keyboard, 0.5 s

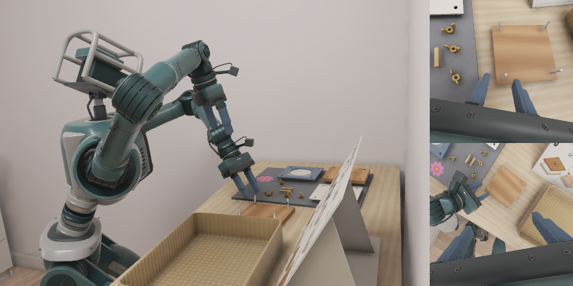R -2 205 1094, 24 97 9, 35 0 -94, 106. L 76 441 1195, 40 83 -40, -73 2 -69, 40. Base. Camera 493, -2 22 97, 100 9 0

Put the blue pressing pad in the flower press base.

R> d49 f39 w55 i2 e11 l5 x63 L> d42 r58 w53 k4 q3 z30
